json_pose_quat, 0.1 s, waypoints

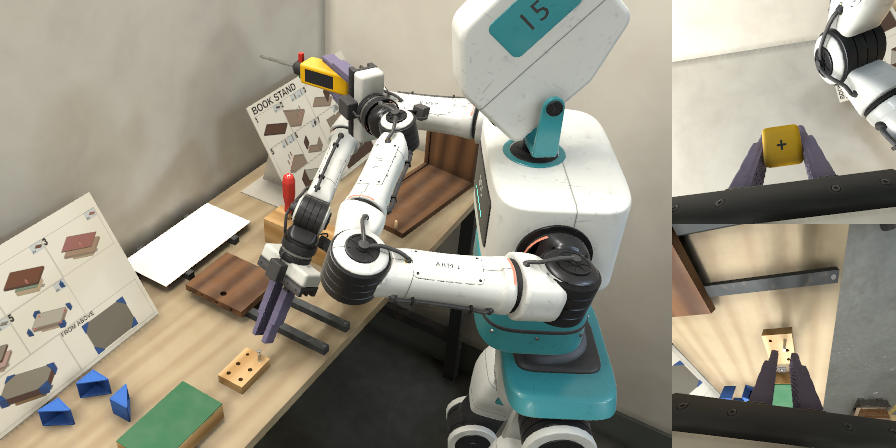R 535 39 887, 34 34 -87, -71 71 0, 19. L 424 -225 1320, 51 -86 -1, -1 0 -100, 42. Base. Camera 322 1110 1947, 6 -80 -59, -100 -7 0
{"right": {"position": [0.535, 0.039, 0.887], "rotation": [0.231, -0.369, 0.895, 0.097], "gripper": 0.019}, "left": {"position": [0.424, -0.225, 1.320], "rotation": [0.183, -0.187, 0.684, -0.681], "gripper": 0.042}, "base": [0.000, 0.000, 0.000]}

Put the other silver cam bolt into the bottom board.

{"right": {"position": [0.538, 0.041, 0.887], "rotation": [0.237, -0.376, 0.890, 0.097]}, "left": {"position": [0.423, -0.224, 1.321], "rotation": [0.184, -0.188, 0.683, -0.681], "gripper": 0.032}}
